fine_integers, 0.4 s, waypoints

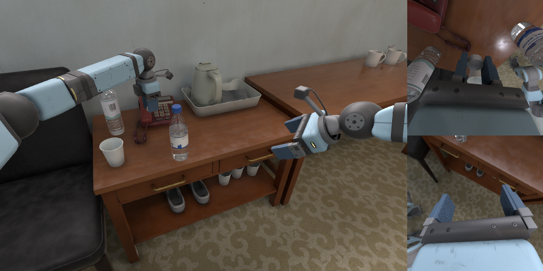R 656 7 772, 26 72 -64, 97 -17 19, 94. L 754 497 723, 0 0 -100, -52 -86 0, 30. Camera 149 33 1113, 75 31 -58, 38 -93 0
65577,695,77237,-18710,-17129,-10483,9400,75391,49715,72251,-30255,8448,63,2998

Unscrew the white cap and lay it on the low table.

65549,618,77268,-18706,-17130,-10485,9400,75525,48106,62558,-30210,8505,38,2224
